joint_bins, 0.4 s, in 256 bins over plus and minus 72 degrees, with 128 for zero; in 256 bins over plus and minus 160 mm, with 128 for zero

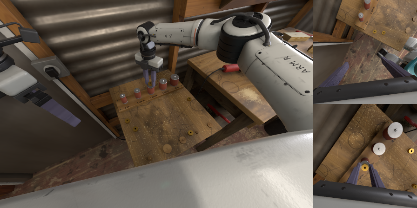R joints 95 7 -109 53 -75 79 88, 586 -74 849, -1 0 -100, -70 -72 1, 34. L joints 99 60 -80 121 -76 103 -157, 370 250 989, 0 0 -100, -64 -77 0, 128. Torso joints 318. Base. Head -12 55. Camera 141 -15 1276, 56 -12 -82, -21 -98 0

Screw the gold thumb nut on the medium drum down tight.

126 129 133 129 123 130 44 68 128 128 128 128 128 128 128 255 128 128 128 128 128 128
